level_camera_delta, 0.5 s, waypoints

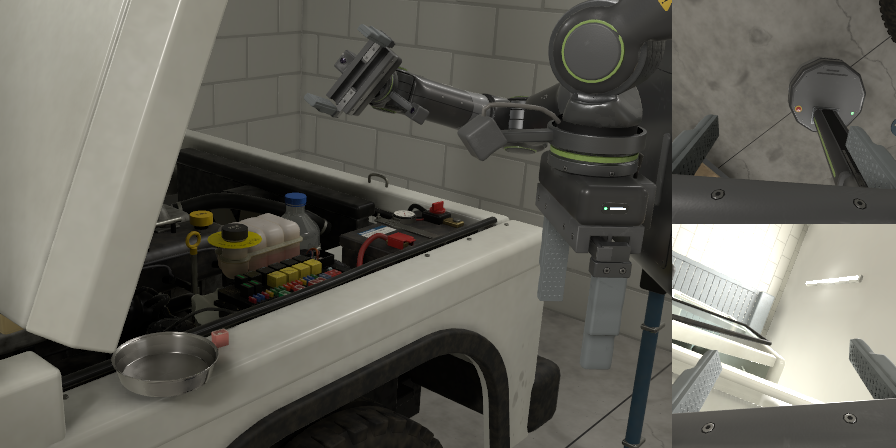R 10 164 1175, -40 -28 -87, 60 -80 -2, 110. L 193 272 597, 0 100 0, -3 0 100, 110. Camera 607, 1 32 95, 100 -3 0

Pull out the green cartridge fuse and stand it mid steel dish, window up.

R401647629380539385500 L500500500500500500500
